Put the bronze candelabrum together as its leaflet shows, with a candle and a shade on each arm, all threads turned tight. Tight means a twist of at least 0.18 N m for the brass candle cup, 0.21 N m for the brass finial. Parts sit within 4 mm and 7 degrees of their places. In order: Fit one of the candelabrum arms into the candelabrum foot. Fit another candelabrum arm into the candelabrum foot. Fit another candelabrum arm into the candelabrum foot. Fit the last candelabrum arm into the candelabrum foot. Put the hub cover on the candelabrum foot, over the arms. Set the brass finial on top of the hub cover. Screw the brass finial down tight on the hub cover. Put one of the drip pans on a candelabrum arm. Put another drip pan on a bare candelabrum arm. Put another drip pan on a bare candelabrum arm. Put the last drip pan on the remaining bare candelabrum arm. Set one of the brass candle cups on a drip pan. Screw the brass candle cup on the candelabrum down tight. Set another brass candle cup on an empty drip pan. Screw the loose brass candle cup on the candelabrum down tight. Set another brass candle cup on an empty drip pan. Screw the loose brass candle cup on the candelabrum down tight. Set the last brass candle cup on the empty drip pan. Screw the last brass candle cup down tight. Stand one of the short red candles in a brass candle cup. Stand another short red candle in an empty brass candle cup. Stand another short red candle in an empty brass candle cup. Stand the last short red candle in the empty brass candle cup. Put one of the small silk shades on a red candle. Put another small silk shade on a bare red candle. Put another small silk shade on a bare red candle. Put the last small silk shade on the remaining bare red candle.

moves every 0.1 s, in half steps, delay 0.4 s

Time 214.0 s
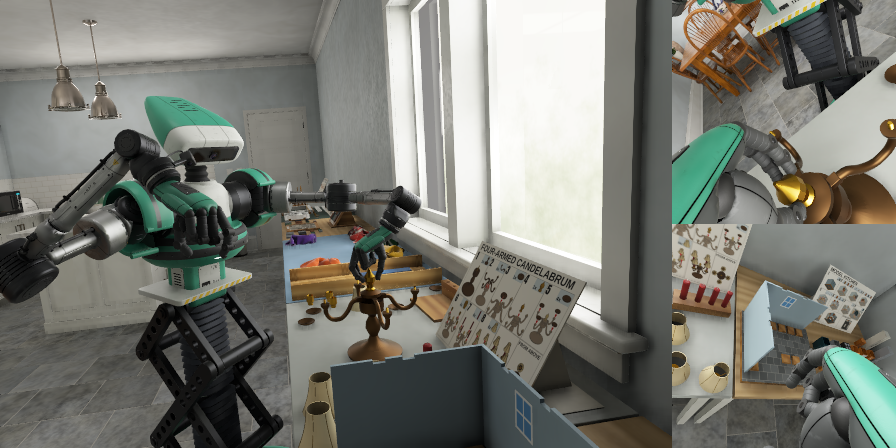C509 R439540436500600500593500462040t515509617i515585618m506543574r490540566l478539559e349543445 L516582526500600499600500506028t516474625i524431625m506432625r490458556l478458550e502536596

L501500502500492500500i500499500m500499500r500501505l500501504
L501500502500476500500l500501502
L501500502500444500500r500500502l500501504
L501500502500414500500r500500502e507502584
L499498503500400500500r500500502l501500504
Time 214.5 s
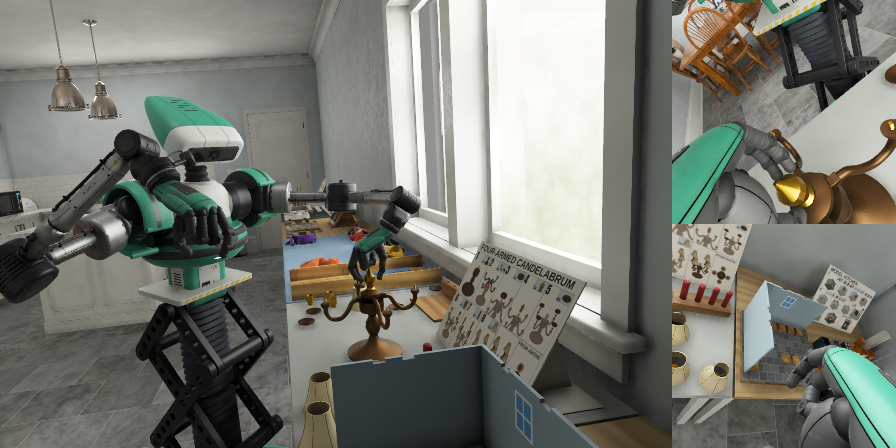C509 R439540436500600500593500462040t515509617i515585618m506543574r490540566l478539559e349543445 L516582526500600500600500508035t515479624i524429625m506428625r490459561l479460555e502536596

L499498503500398500500r500500502
L498498501498398501500r500500502e489490593
L498498501498398501500r500500502
L498498501498398501500
L498498501497400499500
